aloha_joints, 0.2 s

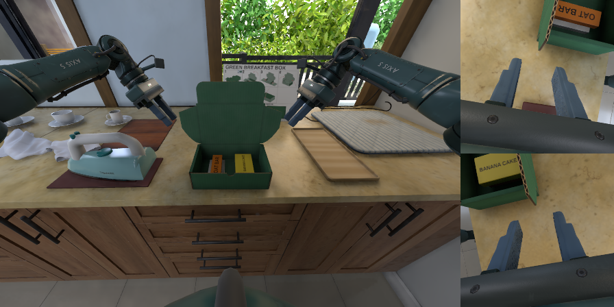R joints 104 34 -89 54 -56 92 -65, 585 -195 1064, -1 53 -85, 100 0 -1, 38. L joints 108 35 -97 55 -51 90 -66, 585 196 1065, 0 -52 -85, -100 0 0, 38. Torso joints 323. Base. Head 0 36. Camera 117 0 1266, 81 0 -59, 0 -100 0
[1.886, 0.605, -1.686, 0.959, -0.883, 1.565, -1.159, 0.34, 1.817, 0.601, -1.546, 0.945, -0.971, 1.613, -1.133, 0.35, 0.323, 0.000, 0.000, 0.000, 0.002, 0.628]

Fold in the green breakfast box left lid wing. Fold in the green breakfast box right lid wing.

[1.878, 0.591, -1.684, 0.967, -0.885, 1.546, -1.144, 0.29, 1.809, 0.591, -1.545, 0.960, -0.973, 1.594, -1.116, 0.29, 0.323, 0.000, 0.000, 0.000, 0.003, 0.628]
